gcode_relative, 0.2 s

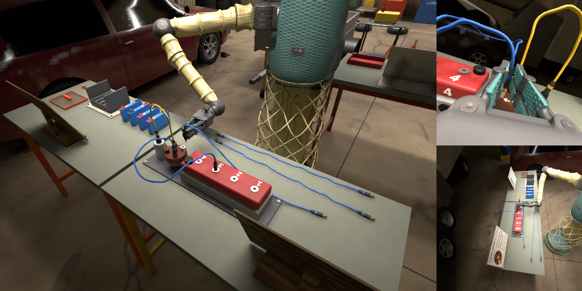R 719 -363 176, 98 -19 -4, -19 -98 4, 13. Camera 1478 141 815, -71 -33 -63, -40 92 -4

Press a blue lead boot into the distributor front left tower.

G91 G1 X11.8 Y-2.3 Z-1.1 A1.7 B-2.1 C-1.3 S0.4
